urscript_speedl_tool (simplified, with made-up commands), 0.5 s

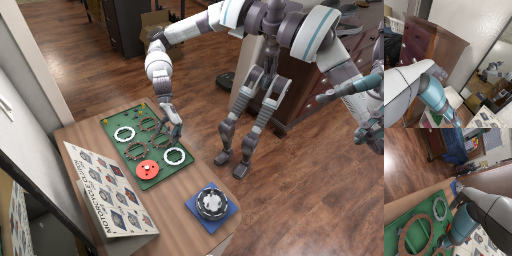R -86 815 690, -35 82 -45, 78 -1 -62, 58, tips 22 4 153, 21 111 155, 9 54 93. L 381 342 381, -82 54 -19, -17 9 98, 119, tips 21 13 152, 30 -130 154, 6 -130 154. Base. Camera 899, 4 73 68, 100 -5 0

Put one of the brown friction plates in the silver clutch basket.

right: speedl(in_tool([0.043, -0.077, 0.024, -0.01, 0.00, -0.01]), a=5)
right: rq_move(87)
right: set_thumb([-0.001, -0.028, 0.000])
right: set_index([0.000, 0.030, 0.000])
right: set_middle([0.000, 0.000, 0.000])
left: speedl(in_tool([0.000, 0.000, 0.000, 0.00, 0.00, 0.00]), a=5)
left: rq_move(0)
left: set_thumb([0.000, 0.000, 0.000])
left: set_index([0.000, 0.000, 0.000])
left: set_middle([0.000, 0.000, 0.000])
set_base([0.000, 0.000, 0.000])
